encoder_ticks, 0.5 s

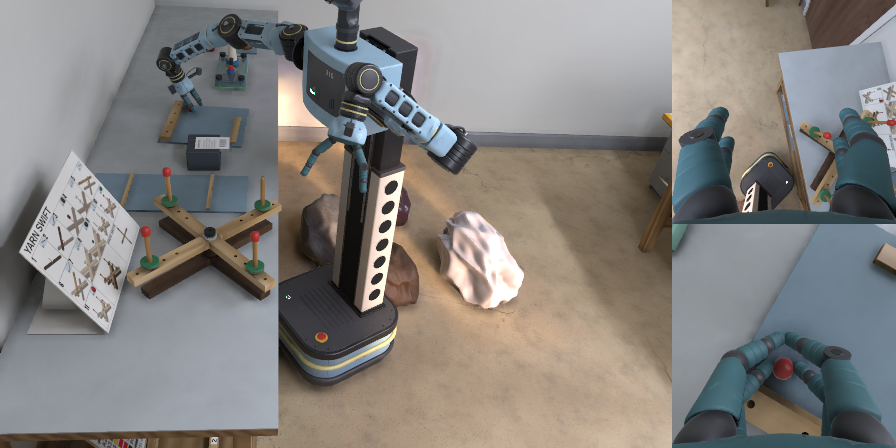R joints 71 75 -117 41 -71 78 56, 240 -690 34, -42 2 -91, 6 100 0, 0, tips 19 -5 131, 19 7 131, -19 17 131, -19 -19 131. L joints 137 91 -96 114 -97 109 -23, 402 470 436, 42 24 -88, 73 -67 16, 112, tips 19 66 131, 19 -66 131, -19 -66 131, -19 66 131. Torso joints 756. Base. Camera 1086 1384 1196, -48 -63 -61, -83 56 7
2854,2905,714,2513,1236,2934,2687,0,19,-5,131,19,7,131,-19,17,131,-19,-19,131,3602,3084,958,3348,939,3292,1783,112,19,66,131,19,-66,131,-19,-66,131,-19,66,131,756,0,0,2048

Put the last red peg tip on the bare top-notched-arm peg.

3021,3075,776,2816,1039,3059,2831,1,19,-2,130,19,2,129,-19,10,129,-19,-12,130,3602,3084,958,3347,939,3292,1783,112,19,66,131,19,-66,131,-19,-66,131,-19,66,131,756,0,0,2048
